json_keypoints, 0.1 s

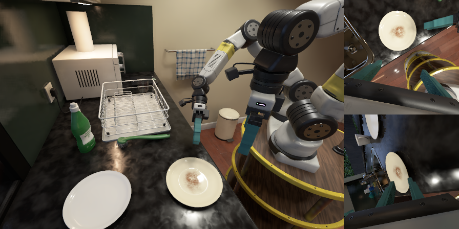R 448 345 77, -28 77 -57, 20 -54 -82, 36. L 284 427 233, 0 0 -100, 0 -100 0, 110. Camera 318 832 523, 38 -75 -55, -89 -46 3
{"right": {"points": [481.2, 252.4, 145.7, 442.3, 360.0, 100.0, 453.4, 330.0, 54.1]}, "left": {"points": [284.6, 427.7, 353.5, 284.3, 362.4, 233.6, 284.3, 492.4, 233.3]}}

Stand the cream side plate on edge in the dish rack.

{"right": {"points": [480.3, 254.7, 142.0, 441.4, 362.3, 96.2, 452.5, 332.2, 50.3]}, "left": {"points": [284.7, 427.4, 353.5, 284.5, 362.3, 233.6, 284.5, 492.3, 233.4]}}
